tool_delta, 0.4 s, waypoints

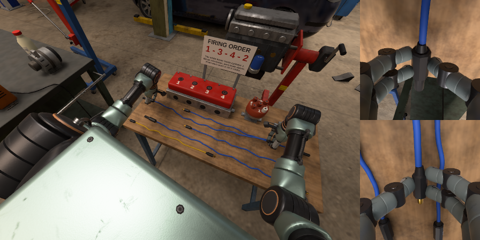R 441 640 309, 8 99 7, 44 -9 89, 9, tips 0 -13 144, 12 13 146, -12 13 146. L -170 637 580, -18 96 23, -39 14 -91, 13, tips 0 16 144, 12 -15 146, -12 -14 146. Base. Camera 695, 0 83 56, 100 0 0

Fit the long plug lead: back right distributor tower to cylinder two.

R507548476470525522491t500535477i500471484m500472484 L534463442511536484487t500474486i500523489m500520491 B500500500
